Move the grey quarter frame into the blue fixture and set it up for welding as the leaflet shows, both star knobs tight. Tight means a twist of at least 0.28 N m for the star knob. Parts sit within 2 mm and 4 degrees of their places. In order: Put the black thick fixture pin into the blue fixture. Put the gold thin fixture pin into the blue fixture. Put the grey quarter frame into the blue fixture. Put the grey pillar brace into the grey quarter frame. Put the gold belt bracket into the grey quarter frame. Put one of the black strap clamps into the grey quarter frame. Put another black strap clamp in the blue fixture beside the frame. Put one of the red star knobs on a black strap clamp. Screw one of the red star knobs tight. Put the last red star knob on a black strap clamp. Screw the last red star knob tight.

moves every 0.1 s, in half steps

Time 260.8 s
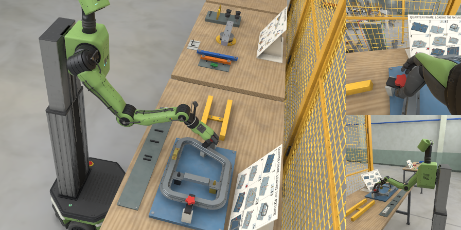C540 R581826607535585539574500433057t515511625i524583625m506583625r490540566e475806615

R501454502
R498434501
R480436487496498501500
R450456467488498507500
R424476452483498510500
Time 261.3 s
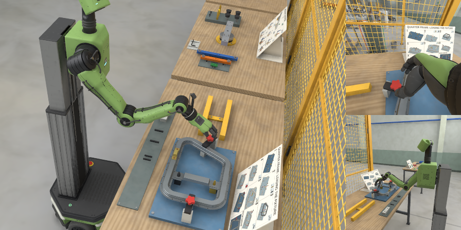C540 R574812602532588534575498433057t515511625i524582625m506583625r490540566e476805613

R409490449478496511500
R402496453478496511500
R398496461477494512500
R398492467478494514500
R396492471476494515500
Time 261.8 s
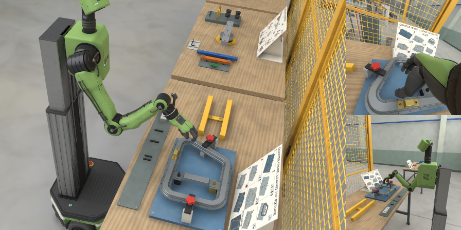C540 R547810591522596516578493437056t515511625i524582625m506583625r490540566e462812604

R392492476476492515500
R391490482478492517500
R393488488478490517500
R397490493479490516500
R409492496482492513500
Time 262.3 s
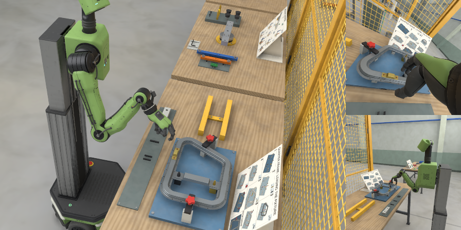C540 R519808586509600498583491446056t515511625i524582625m506583625r490540566e447816596

R433492498487494510500
R460496500492496509500
R483500500
hold
R500500500
